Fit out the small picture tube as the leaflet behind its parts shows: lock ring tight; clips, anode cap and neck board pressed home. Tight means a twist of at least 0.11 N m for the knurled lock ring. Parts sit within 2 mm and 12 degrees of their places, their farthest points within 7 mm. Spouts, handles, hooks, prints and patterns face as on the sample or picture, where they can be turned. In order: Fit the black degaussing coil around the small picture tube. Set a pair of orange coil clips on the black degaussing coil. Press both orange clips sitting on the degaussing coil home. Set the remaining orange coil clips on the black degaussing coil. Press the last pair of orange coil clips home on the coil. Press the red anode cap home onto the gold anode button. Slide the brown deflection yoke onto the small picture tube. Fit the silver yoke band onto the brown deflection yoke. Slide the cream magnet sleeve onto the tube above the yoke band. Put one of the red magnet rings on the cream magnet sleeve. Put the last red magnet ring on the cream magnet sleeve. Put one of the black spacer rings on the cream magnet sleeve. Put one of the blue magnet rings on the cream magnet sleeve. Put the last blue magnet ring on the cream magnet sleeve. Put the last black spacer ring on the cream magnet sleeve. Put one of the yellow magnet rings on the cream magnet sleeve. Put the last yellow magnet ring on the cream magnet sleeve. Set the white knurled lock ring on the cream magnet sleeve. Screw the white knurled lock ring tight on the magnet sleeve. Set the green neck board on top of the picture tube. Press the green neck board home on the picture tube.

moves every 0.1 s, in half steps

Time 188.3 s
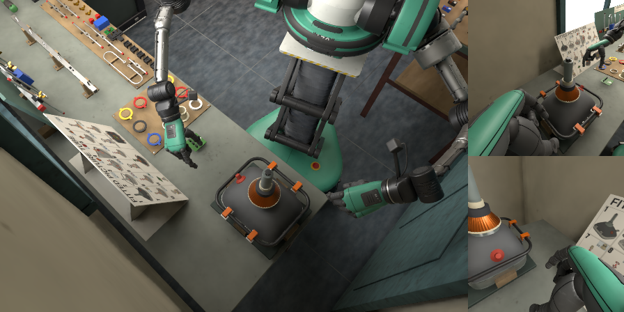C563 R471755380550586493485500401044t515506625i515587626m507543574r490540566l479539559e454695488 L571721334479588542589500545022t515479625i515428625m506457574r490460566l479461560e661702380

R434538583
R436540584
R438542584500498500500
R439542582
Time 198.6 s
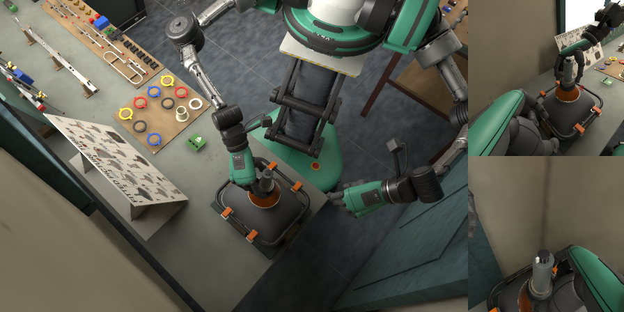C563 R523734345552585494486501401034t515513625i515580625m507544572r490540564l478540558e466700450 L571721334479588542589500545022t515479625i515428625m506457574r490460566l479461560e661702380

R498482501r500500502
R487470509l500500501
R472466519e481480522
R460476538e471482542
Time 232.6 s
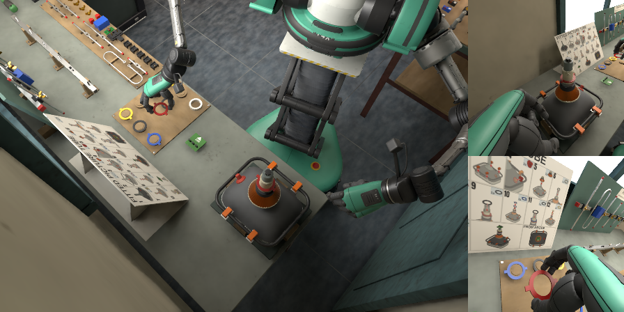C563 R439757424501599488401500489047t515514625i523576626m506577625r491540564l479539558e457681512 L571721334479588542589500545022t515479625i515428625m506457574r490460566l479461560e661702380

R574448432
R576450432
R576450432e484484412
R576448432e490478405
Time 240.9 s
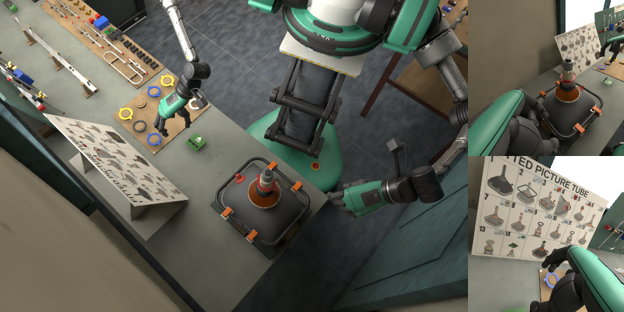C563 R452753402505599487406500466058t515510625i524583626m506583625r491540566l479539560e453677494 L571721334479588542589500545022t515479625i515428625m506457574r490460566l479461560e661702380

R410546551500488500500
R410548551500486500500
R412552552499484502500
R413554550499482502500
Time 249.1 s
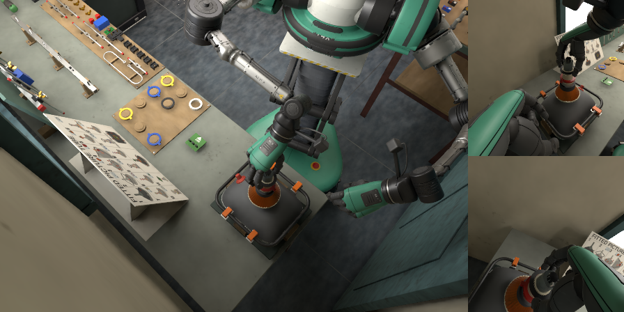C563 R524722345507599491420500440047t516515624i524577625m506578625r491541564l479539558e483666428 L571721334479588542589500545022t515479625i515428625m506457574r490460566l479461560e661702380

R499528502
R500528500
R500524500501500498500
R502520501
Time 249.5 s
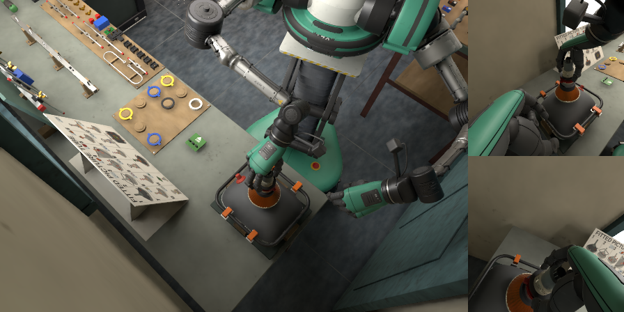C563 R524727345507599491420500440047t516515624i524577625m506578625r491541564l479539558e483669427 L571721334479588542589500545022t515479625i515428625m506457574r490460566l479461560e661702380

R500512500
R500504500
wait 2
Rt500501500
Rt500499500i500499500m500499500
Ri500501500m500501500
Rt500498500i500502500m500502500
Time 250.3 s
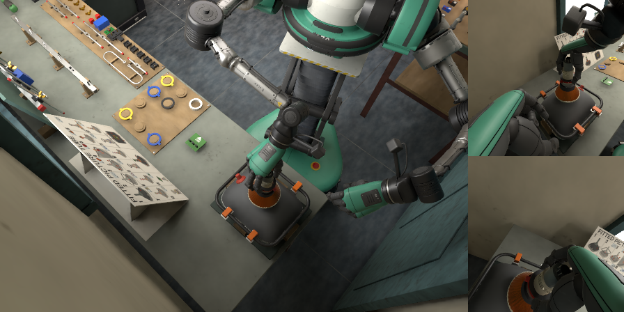C563 R524730345507599491420501440048t515514624i524577625m506578625r491541564l479539558e483670427 L571721334479588542589500545022t515479625i515428625m506457574r490460566l479461560e661702380

Rt500498500i500503500m500503500
Rt500497500i500504500m500504500
Rt500497500i500504500m500504500r500500501l500500501
Ri500503500
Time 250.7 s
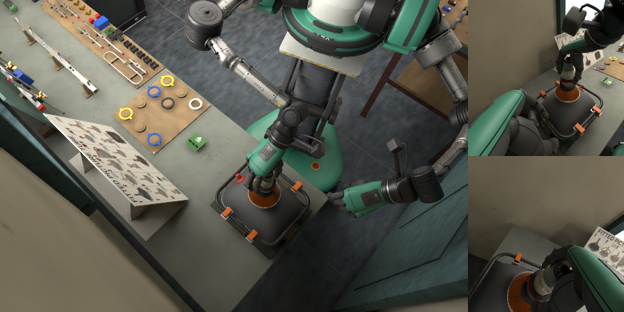C563 R524730345507599491420501440055t515512624i524582625m506582625r491541564l478539558e483670427 L571721334479588542589500545022t515479625i515428625m506457574r490460566l479461560e661702380

hold
Rr500499501
R499492504
R496478507
R483470522l501500501e480480519
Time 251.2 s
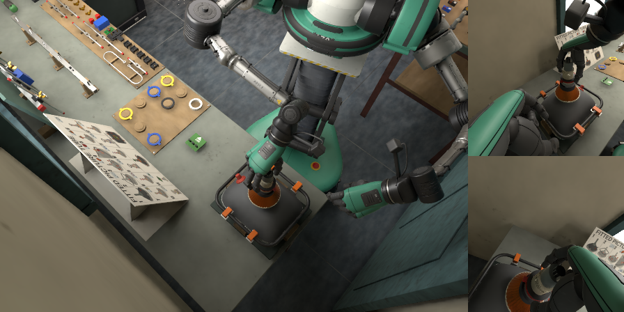C563 R523727346507599491420500440058t515510624i524583625m506583625r491540566l478539559e482669428 L571721334479588542589500545022t515479625i515428625m506457574r490460566l479461560e661702380

R466472544e460478536
R445488561e440488556
R426514568e433504566
R415532565e433514574
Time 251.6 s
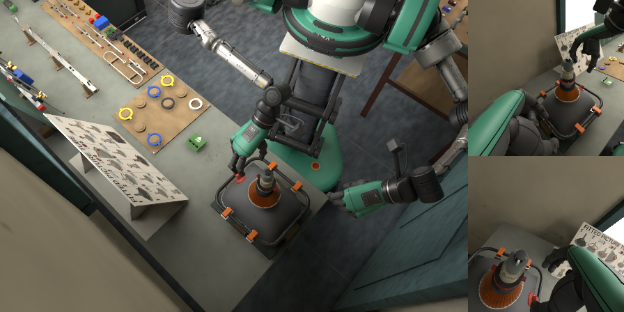C563 R511727358507599491420500440058t515510624i524583625m506583625r491540566l479539560e472667438 L571721334479588542589500545022t515479625i515428625m506457574r490460566l479461560e661702380

R413544562e437514580
R414548560
R414552559
R415552555
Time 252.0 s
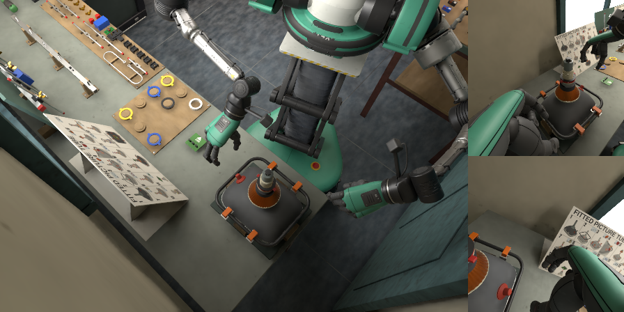C563 R493737370508599491420501440058t515510624i524583625m506583625r491540566l479539560e460671455 L571721334479588542589500545022t515479625i515428625m506457574r490460566l479461560e661702380

R414554554
R414554554e472520583
R415554555e479516581
R416554553e482518582
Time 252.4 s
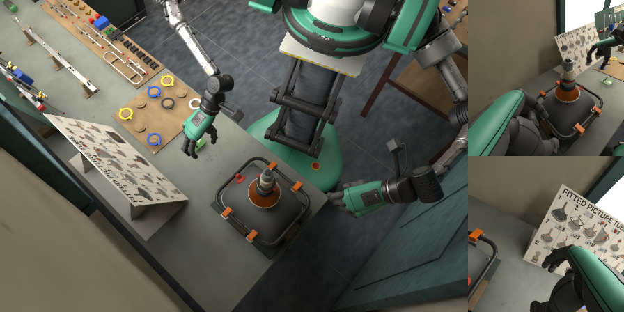C563 R478747380508599491420501440058t515510624i524583625m506583625r491540566l479539560e454676472 L571721334479588542589500545022t515479625i515428625m506457574r490460566l479461560e661702380

R414554552e490522578
R414556554e493516575
R414552554
R414556554499498502500
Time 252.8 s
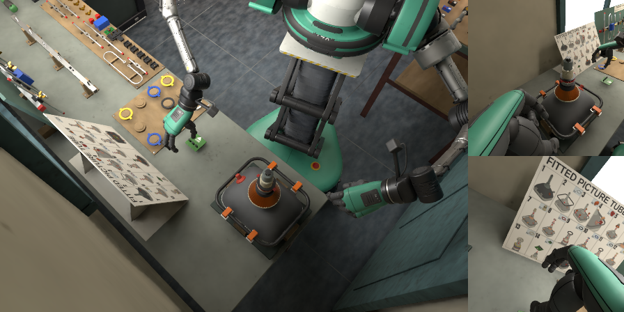C563 R458760393508599491420501440058t515510624i524583625m506583625r491540566l479539560e453679487 L571721334479588542589500545022t515479625i515428625m506457574r490460566l479461560e661703380

R413550550
R414554552500500500500
R414554552
R417550549
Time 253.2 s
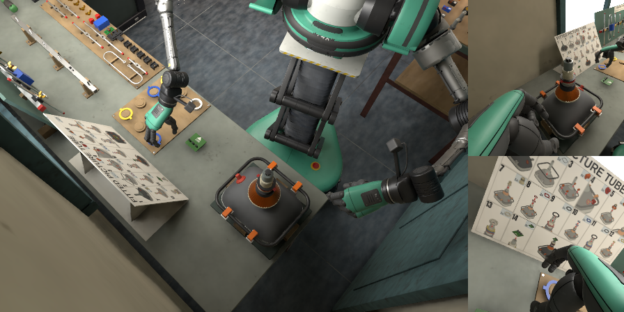C563 R441771404508599491421501439058t515510624i524583625m506583625r491540566l479539560e454682498 L571721334479588542589500545022t515479625i515428625m506457574r490460566l479461560e661703380

R428544542
R444534534
R462522522
R478512512
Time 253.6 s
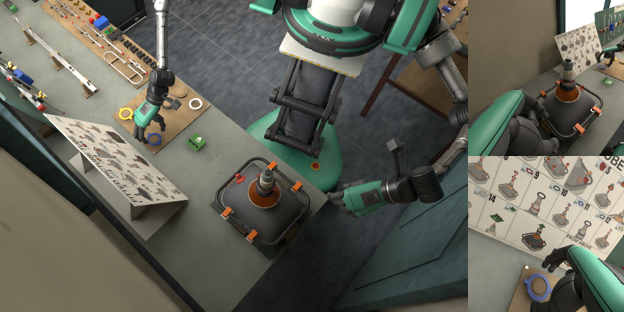C563 R430777410508599491421501439058t515510624i524583625m506583625r491540566l479539560e454684501 L571721334479588542589500545022t515479625i515428625m506457574r490460566l479461560e661703380

R490504505
hold
hold
hold
R501514498498502501500e498496487
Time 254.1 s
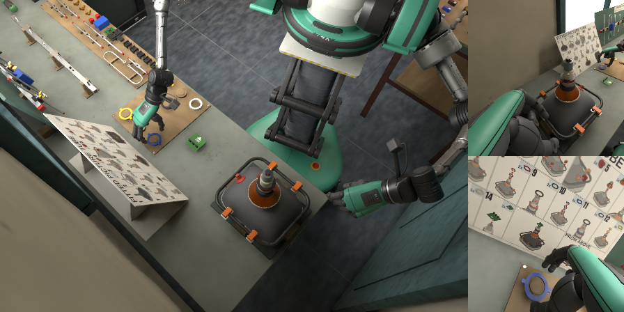C563 R429778410508599491421501439058t515510624i524583625m506583625r491540566l479539560e454684501 L571721334479588542589500545022t515479625i515428625m506457574r490460566l479461560e661703380

R501528496498504501500
R501532496
R500530500
R500516500
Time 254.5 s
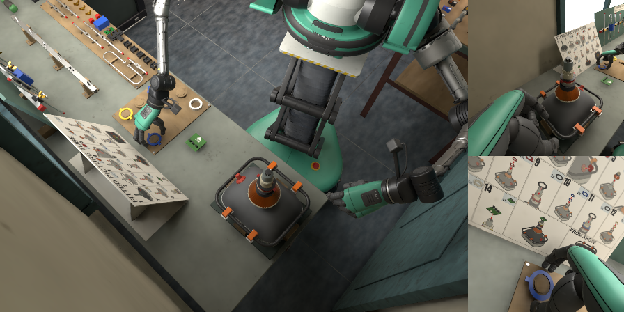C563 R429784410507599490420500441058t515510624i524583625m506583625r491540566l479539560e454684497 L571721334479588542589500545022t515479625i515428625m506457574r490460566l479461560e661702380

hold
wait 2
R500500500
Rt500505500i500495500m500495500
hold
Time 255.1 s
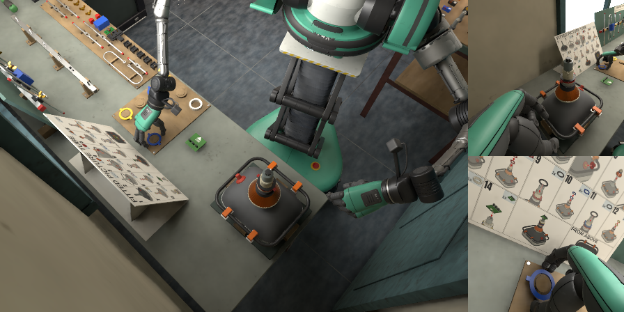C563 R429784410507599490420499441056t515511624i524582626m506582626r491540566l479539560e454685496 L571721334479588542589500545022t515479625i515428625m506457574r490460566l479461560e661702380

Rt500505500i500495500m500495500
Rt500504500i500495500m500495500
Rt500504500
Rt500501500i500499500m500500499l500500499
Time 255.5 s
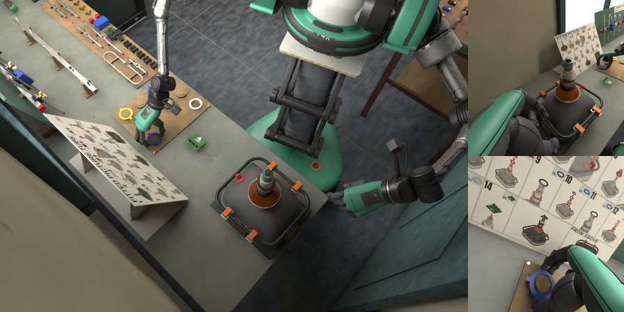C563 R429784410507599490420499441047t515515625i524576626m506577626r491540566l479539560e454685496 L571721334479588542589500545022t515479625i515428625m506457574r490460566l479461560e661702380

R501490498i500501500r499501499
R502476499r499501498l500500498
R511456491t500502500i500499500m500499501
R525440480r500500499
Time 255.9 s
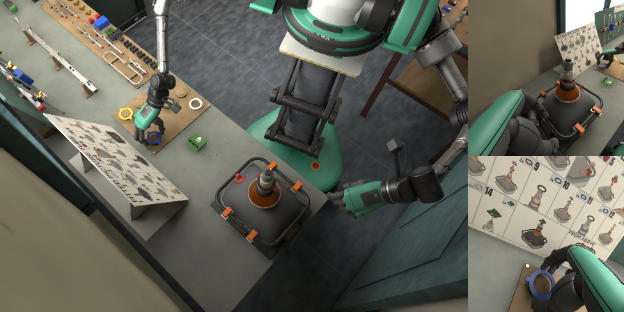C563 R430781410507599490420499441048t515515625i524578626m506578625r490541565l479540558e454684499 L571721334479588542589500545022t515479625i515428625m506457574r490460566l479461560e661702380

R540426468m500498500
R549414460t500502500
R558412457
R563418454
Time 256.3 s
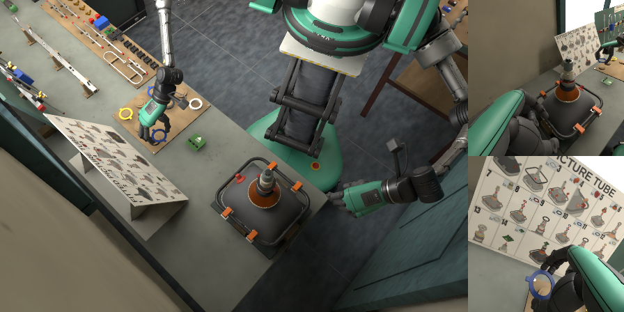C563 R440763401507599490419499441047t515515625i524577626m506577625r490540564l479539558e454681500 L571721334479588542589500545022t515479625i515428625m506457574r490460566l479461560e661702380

R570424452
R573426448e494480455
R578430447e495474444
R578434446
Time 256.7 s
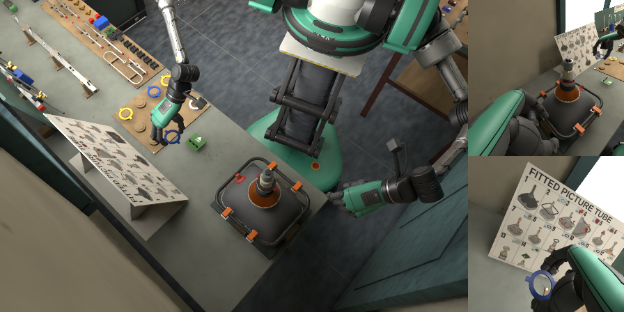C563 R454748391507599490419499441047t515515625i524577626m506577625r490540564l479539558e453677492 L571721334479588542589500545022t515479625i515428625m506457574r490460566l479461560e661702380

R580436446
R580436446
R580438446
R581438444e515466421
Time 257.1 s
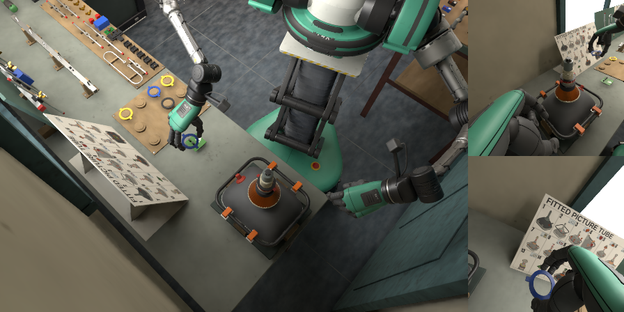C563 R471735380507599490419499441047t515515625i524577626m506577625r490540564l479539558e453673477 L571721334479588542589500545022t515479625i515428625m506457574r490460566l479461560e661702380

R581440444500498500500
R583440445
R585442445
R585442445e538466419
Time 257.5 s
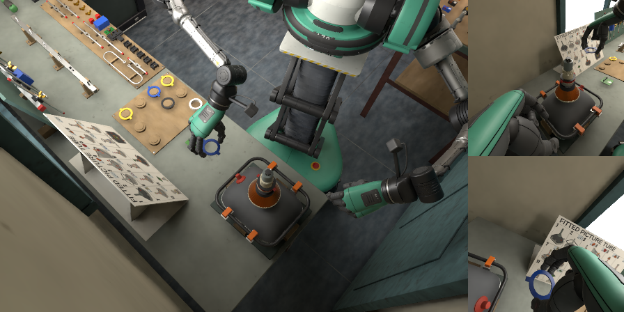C563 R488723368506599490420499440047t515515625i524577626m506577625r490540564l479539558e458666460 L571721334479588542589500545022t515479625i515428625m506457574r490460566l479461560e661702380

R583444445e546466422
R583444445e550466427
R587446444
R589452445
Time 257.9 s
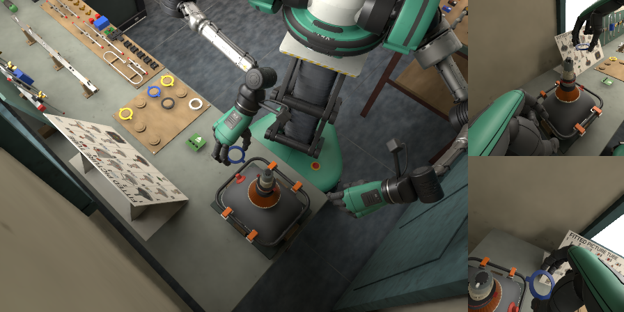C563 R505711356506599490420499440047t515515625i524577626m506577625r490540564l479539558e469659444 L571721334479588542589500545022t515479625i515428625m506457574r490460566l479461560e661702380

R584466447
R576484453e562490443
R561500463499498498500e550494458
R543508475e533502472
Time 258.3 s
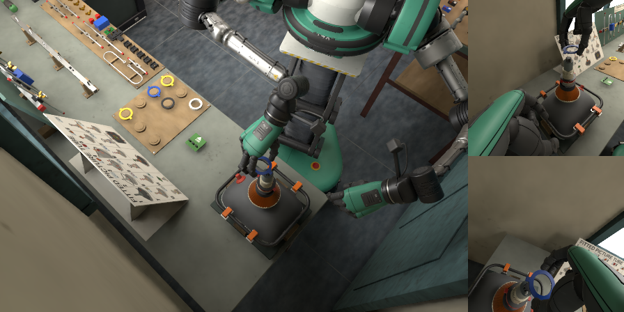C563 R521707346507599490420500440047t515515625i524577626m506577625r490540564l479539558e482657432 L571721334479588542589500545022t515479625i515428625m506457574r490460566l479461560e661702380

R522508488
R507504496
hold
hold
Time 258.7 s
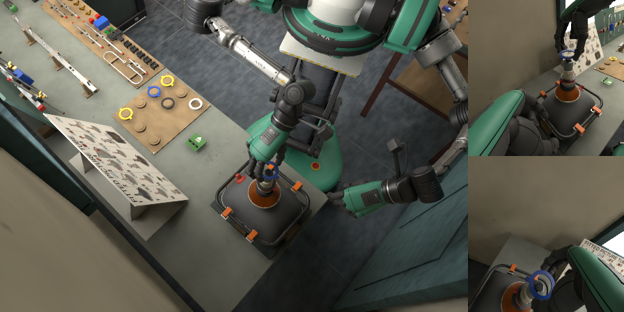C563 R524709345508599490420500439047t515515625i524577626m506577625r490540564l479539558e484658430 L571721334479588542589500545022t515479625i515428625m506457574r490460566l479461560e661702380

hold
R502512501
R501526502499502498500
R501542502
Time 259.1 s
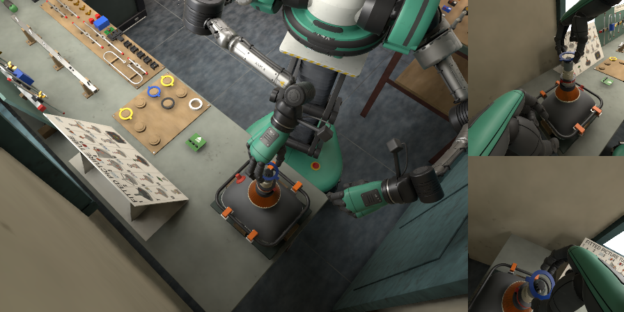C563 R524711345508599489420500440047t515515625i524577626m506577625r490540564l479539558e483659430 L571721334479588542589500545022t515479625i515428625m506457574r490460566l479461560e661702380

R499548502
R499544502
R499532502
R499518502498500499500
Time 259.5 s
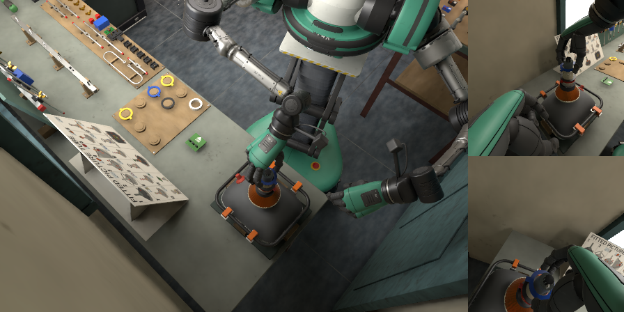C563 R524720345509599489420500440047t515515625i524577626m506577625r490540564l479539558e483663429 L571721334479588542589500545022t515479625i515428625m506457574r490460566l479461560e661702380

R499508502
R498502499
R499500498
R502500499
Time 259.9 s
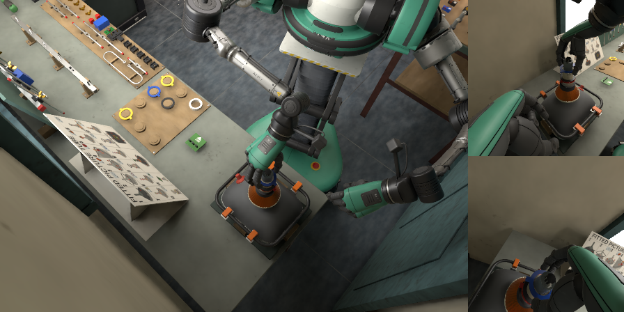C563 R523721345509599488420500440047t515515625i524577626m506577625r490540564l479539558e482664429 L571721334479588542589500545022t515479625i515428625m506457574r490460566l479461560e661702380

R504500499
R504500501
R501500504
R499502504
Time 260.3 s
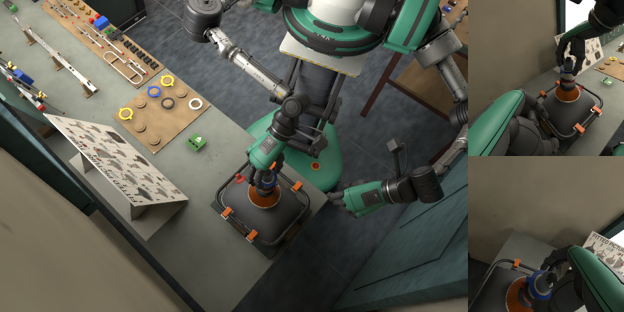C563 R524721345509599488420500440047t515515625i524577626m506577625r490540564l479539558e482664429 L571721334479588542589500545022t515479625i515428625m506457574r490460566l479461560e661702380

R498502501
R498510499e502496499
R498516499
R500524500
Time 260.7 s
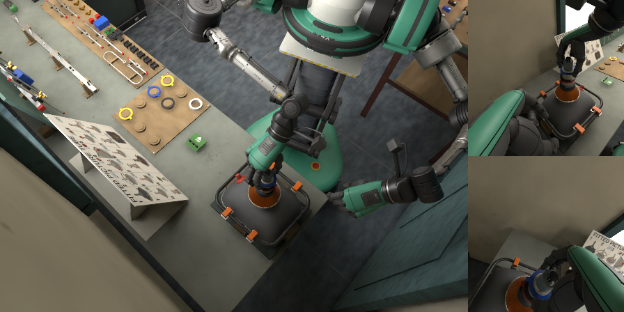C563 R524723345509599488420500440047t515515625i524577626m506577625r490540564l479539558e483664429 L571721334479588542589500545022t515479625i515428625m506457574r490460566l479461560e661703380

R500524500
R500524500
R500518500
R500510500
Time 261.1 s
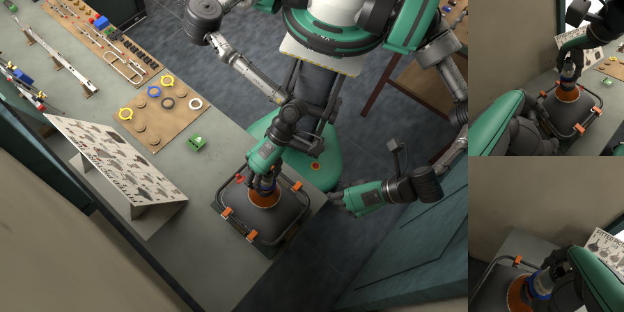C563 R524728345509599488420500440047t515515625i524577626m506577625r490540564l479539558e483666428 L571721334479588542589500545022t515479625i515428625m506457574r490460566l479461560e661702380

hold
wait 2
Rt500501500m500499500
Rt500499500i500499500m500499500
Ri500501500m500501500
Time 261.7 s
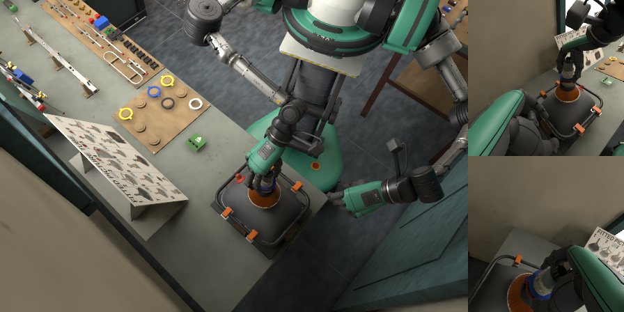C563 R524729345509599488420500440048t515514625i524577626m506577625r490540564l479539558e483667428 L571721334479588542589500545022t515479625i515428625m506457574r490460566l479461560e661702380

Rt500498500i500502500m500502500
Rt500498500i500503500m500503500
Rt500496500i500505500m500504500
Ri500505500m500504500r500500501l500500501
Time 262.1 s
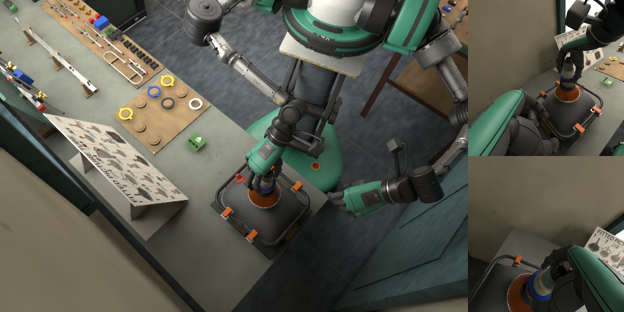C563 R524729345509599488420500440052t515513625i524579626m506580625r490540564l479539558e483667428 L571721334479588542589500545022t515479625i515428625m506457574r490460566l479461560e661702380

Rt500498500
Rr500500502
Rl500500501
R499492502
R496478507500498500500
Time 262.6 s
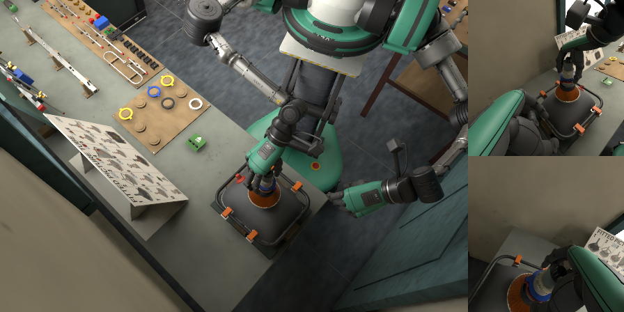C563 R524728345509599488420500440058t515510625i524583626m506583625r490540566l478539559e482667428 L571721334479588542589500545022t515479625i515428625m506457574r490460566l479461560e661702380

R485476523500496500500
R466486546500490500500
R448504566502488501500e437496561
R434520577502486501500e430500576
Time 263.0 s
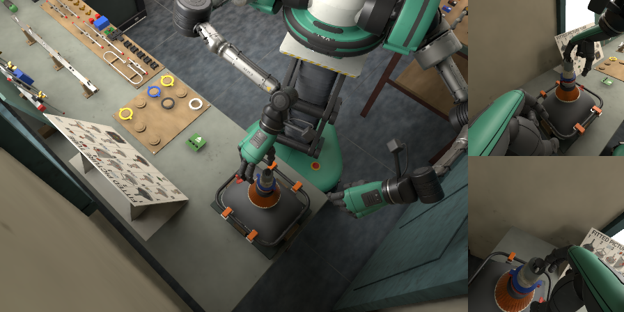C563 R519725351509599489423500437058t515510625i524583626m506583625r490540566l478539559e474665436 L572721334479588542589500545022t515479625i515428625m506457574r490460566l479461560e661702380

R431532582500486500500e428504590
R430538584500486500500
R431536582502484501500
R431538582502484501500
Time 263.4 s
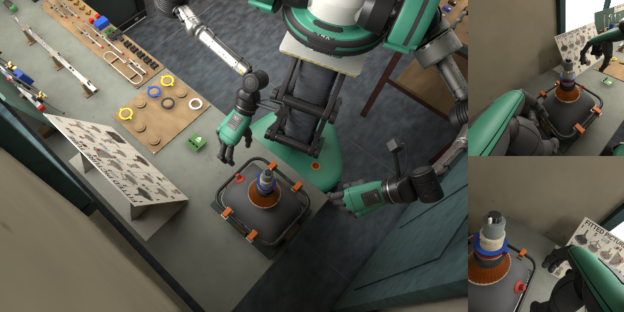C563 R505732368510599490429500429058t515510625i524583626m506583625r490540566l478539559e460668456 L571721334479588542589500545022t515479625i515428625m506457574r490460566l479461560e661702380

R431536582500486500500
R430538584500486500500
R428538583502486501500e478522627
R429538581501486502500
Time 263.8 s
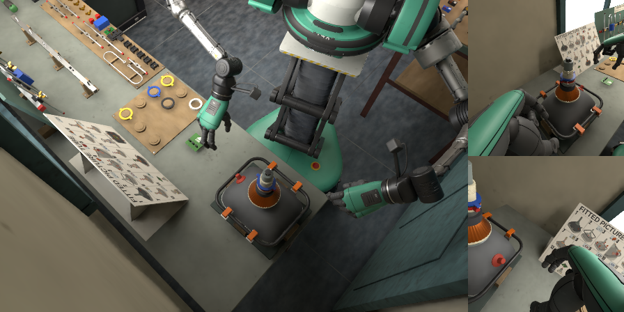C563 R489741387511599492439500421058t515510625i524583626m506583625r490540566l478539559e453673481 L571721334479588542589500545022t515479625i515428625m506457574r490460566l479461560e661702380

R431538580499486502500
R431538580500486500500
R429538581500488500500
R429540581500488500500
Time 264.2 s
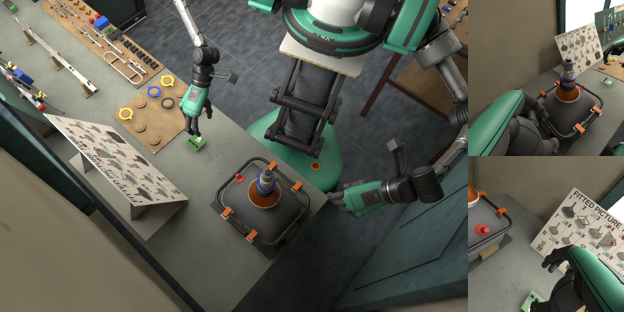C563 R475748404511599493447500415058t515510625i524583626m506583625r490540566l478539559e456680508 L571721334479588542589500545022t515479625i515428625m506457574r490460566l479461560e661702380

R429540581501486502500
R429540581501486502500
R429538581499486502500
R429538581500486500500e547504568
